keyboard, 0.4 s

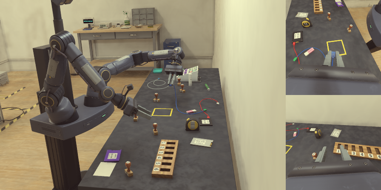R -7 573 1335, 85 53 3, 4 0 -100, 44. L 144 572 1819, -31 71 -64, -90 0 43, 13. Base. Camera 733, -2 33 94, 100 6 0

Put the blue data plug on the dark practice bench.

L> d48 r64 w52 q16 x12
